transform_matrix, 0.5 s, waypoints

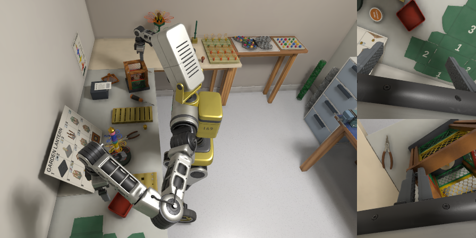R 376 -646 988, 0 0 -100, -5 100 0, 7. L 335 396 1140, 0 0 -100, -33 94 0, 110. Base. Camera 86 732 1925, -1 -65 -76, -100 -5 5
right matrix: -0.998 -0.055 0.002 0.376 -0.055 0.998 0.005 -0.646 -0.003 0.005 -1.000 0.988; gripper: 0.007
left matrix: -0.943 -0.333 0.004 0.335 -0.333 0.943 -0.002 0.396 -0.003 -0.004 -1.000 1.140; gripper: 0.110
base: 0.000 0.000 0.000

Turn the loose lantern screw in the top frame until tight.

right matrix: -0.854 0.520 0.004 0.376 0.520 0.854 0.000 -0.645 -0.004 0.002 -1.000 0.988; gripper: 0.000
left matrix: -0.946 -0.324 0.000 0.336 -0.324 0.946 0.005 0.396 -0.001 0.005 -1.000 1.140
